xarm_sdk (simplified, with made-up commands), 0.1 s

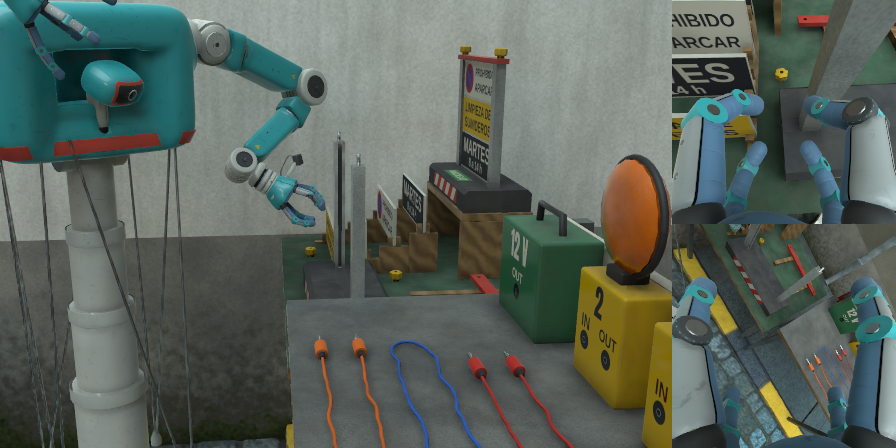R 339 -118 1296, 13 78 -61, 98 -19 -3, 126, tips 0 -73 123, 72 0 123, 0 72 123, -72 0 123. L 170 482 878, 52 65 -55, 78 -12 61, 48, tips 0 30 123, 31 0 123, 0 -31 123, -30 0 123. Base. Camera 1538 -579 1300, -75 61 -25, 64 77 0
right.set_servo_cartesian([339.3, -118.3, 1296.3, -177.3, -52.2, 77.0])
right.set_gripper_position(850)
right.move_thumb(0.0, -72.6, 123.2)
right.move_index(72.4, 0.0, 123.3)
right.move_middle(0.0, 72.4, 123.3)
right.move_ring(-72.4, 0.0, 123.3)
left.set_servo_cartesian([169.9, 482.0, 877.5, 131.7, -34.9, 114.3])
left.set_gripper_position(323)
left.move_thumb(0.0, 30.1, 122.7)
left.move_index(31.0, 0.0, 122.5)
left.move_middle(0.0, -31.3, 122.5)
left.move_ring(-30.1, 0.0, 122.8)
base.move(0.0, 0.0, 0.0)

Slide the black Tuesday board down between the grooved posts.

right.set_servo_cartesian([340.0, -118.4, 1296.2, -177.3, -52.2, 77.0])
left.set_servo_cartesian([142.1, 512.8, 891.0, 142.2, -27.6, 106.6])
left.set_gripper_position(275)
left.move_thumb(0.0, 24.9, 121.2)
left.move_index(23.6, 0.0, 120.6)
left.move_middle(0.0, -23.8, 120.6)
left.move_ring(-22.2, 0.0, 120.8)
